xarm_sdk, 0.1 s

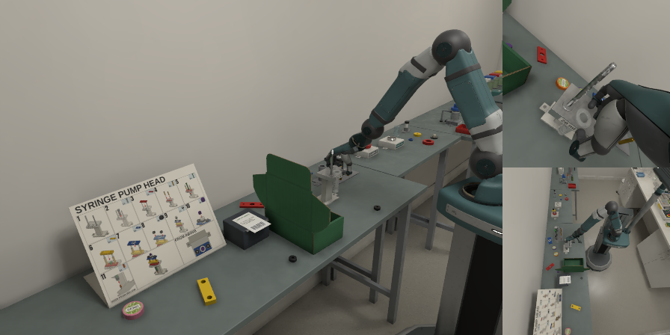R 189 -489 142, 4 -5 -100, 19 -98 6, 28, tips 16 16 107, 16 76 108, 6 43 71. Base. Camera 1136 545 763, -44 -81 -39, -87 50 -4
arm.set_servo_cartesian([189.3, -488.8, 142.4, 176.8, -1.7, 10.9])
arm.set_gripper_position(250)
arm.move_thumb(15.8, 16.2, 106.9)
arm.move_index(16.0, 76.3, 107.9)
arm.move_middle(6.2, 42.5, 70.8)
base.move(0.0, 0.0, 0.0)

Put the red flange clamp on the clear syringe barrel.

arm.set_servo_cartesian([189.3, -488.8, 143.4, 176.8, -1.6, 10.9])
arm.set_gripper_position(242)
arm.move_thumb(15.7, 17.6, 106.9)
arm.move_index(16.0, 76.3, 107.8)
arm.move_middle(6.2, 43.7, 73.7)
base.move(-0.2, 0.0, 0.0)
